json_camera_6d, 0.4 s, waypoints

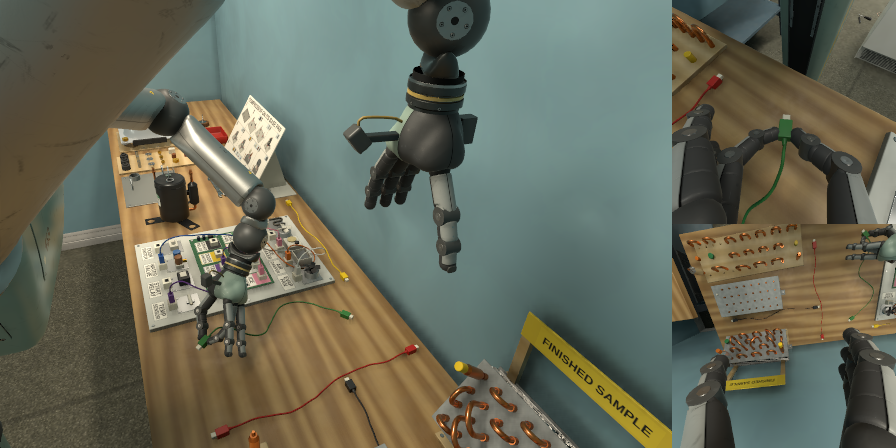R 96 -1 551, -5 85 53, -38 -50 78, 126, tips 0 -75 145, 23 74 147, 0 74 147, -23 74 147. L -277 243 973, -37 92 -13, -83 -26 48, 8, tips 0 15 144, 23 -83 143, 0 -11 145, -23 -85 143. Base. Camera 807, 5 -85 -53
{"right": {"position": [0.096, -0.001, 0.551], "rotation": [-0.925, 0.160, -0.344, -0.376, -0.504, 0.778], "gripper": 0.126, "thumb": [0.000, -0.075, 0.145], "index": [0.023, 0.074, 0.147], "middle": [0.000, 0.074, 0.147], "ring": [-0.023, 0.074, 0.147]}, "left": {"position": [-0.277, 0.243, 0.973], "rotation": [-0.412, -0.287, -0.865, -0.834, -0.265, 0.485], "gripper": 0.008, "thumb": [0.000, 0.015, 0.144], "index": [0.023, -0.083, 0.143], "middle": [0.000, -0.011, 0.145], "ring": [-0.023, -0.085, 0.143]}, "base": [0.000, 0.000, 0.000]}

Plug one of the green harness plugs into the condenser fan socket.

{"right": {"position": [0.096, 0.000, 0.551], "rotation": [-0.925, 0.161, -0.343, -0.376, -0.505, 0.777], "gripper": 0.126, "thumb": [0.000, -0.075, 0.145], "index": [0.023, 0.074, 0.147], "middle": [0.000, 0.074, 0.147], "ring": [-0.023, 0.074, 0.147]}, "left": {"position": [-0.265, 0.153, 1.023], "rotation": [-0.585, -0.029, -0.811, -0.766, -0.308, 0.564], "gripper": 0.000, "thumb": [0.000, -0.008, 0.133], "index": [0.023, -0.078, 0.146], "middle": [0.000, 0.023, 0.125], "ring": [-0.023, -0.087, 0.141]}, "base": [0.000, 0.000, 0.000]}
